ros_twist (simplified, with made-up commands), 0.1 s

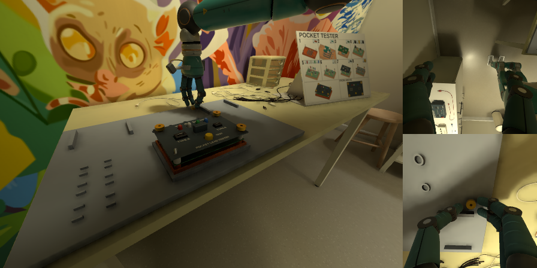R 610 -277 40, 0 -1 -100, 100 9 0, 26, tips 0 -22 145, 12 21 146, -12 21 147. L 338 506 386, 0 0 -100, 0 -100 0, 126, tips 0 75 145, 12 -74 147, -12 -74 147. Base. Head -31 31. Camera 174 -47 205, 73 -44 -51, -52 -86 0

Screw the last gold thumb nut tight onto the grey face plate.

right_twist: {linear: {x: 0.000, y: 0.001, z: -0.026}, angular: {x: 0.00, y: 0.00, z: 0.00}}
right_gripper: {position: 0.026}
right_thumb: {thumb_x: 0.000, thumb_y: 0.000, thumb_z: 0.000}
right_index: {index_x: 0.000, index_y: 0.000, index_z: 0.000}
right_middle: {middle_x: 0.000, middle_y: 0.000, middle_z: 0.000}
left_twist: {linear: {x: 0.000, y: 0.000, z: 0.000}, angular: {x: 0.00, y: 0.00, z: 0.00}}
left_gripper: {position: 0.126}
left_thumb: {thumb_x: 0.000, thumb_y: 0.000, thumb_z: 0.000}
left_index: {index_x: 0.000, index_y: 0.000, index_z: 0.000}
left_middle: {middle_x: 0.000, middle_y: 0.000, middle_z: 0.000}
cmd_vel: {linear: {x: 0.000, y: 0.000}, angular: {z: 0.00}}
head: {pan: 0.00, tilt: 0.00}
